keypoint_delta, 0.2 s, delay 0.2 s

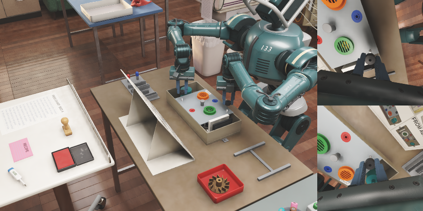R 75 873 1312, 0 100 0, -99 0 15, 24. L 273 873 1214, 0 100 0, 99 0 -13, 24. Base. Camera 1008, -2 59 81, 100 4 0

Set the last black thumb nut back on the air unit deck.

R500516501476500504523500497 L500515500477500502524500496 B500500500
